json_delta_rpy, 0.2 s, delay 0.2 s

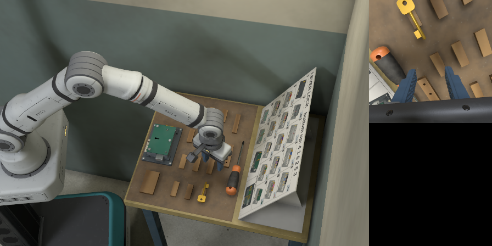R 663 -80 61, -1 0 -100, -75 66 1, 44. Base. Camera 645 -918 1544, -4 56 -83, 100 -6 -8

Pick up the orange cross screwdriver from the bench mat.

{"arm": {"position": {"x": 17.8, "y": -14.2, "z": -1.5}, "rotation": {"roll": -0.3, "pitch": 0.1, "yaw": 7.9}}}
